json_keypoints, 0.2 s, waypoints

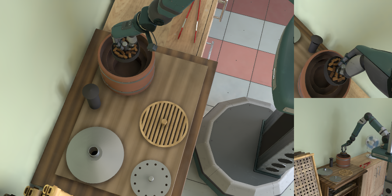R 619 61 208, 0 0 -100, 100 8 0, 6, tips 16 34 124, 22 55 125, 4 55 126. Camera 370 659 1331, 10 -36 -93, -96 -28 0
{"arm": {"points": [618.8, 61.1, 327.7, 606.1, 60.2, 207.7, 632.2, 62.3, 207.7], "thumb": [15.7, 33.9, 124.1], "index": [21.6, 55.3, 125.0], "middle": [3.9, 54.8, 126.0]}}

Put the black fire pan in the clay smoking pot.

{"arm": {"points": [615.4, 64.5, 312.0, 608.3, 61.0, 191.9, 628.1, 63.3, 192.3], "thumb": [15.4, 39.7, 122.4], "index": [21.0, 52.6, 123.9], "middle": [4.3, 50.7, 124.0]}}
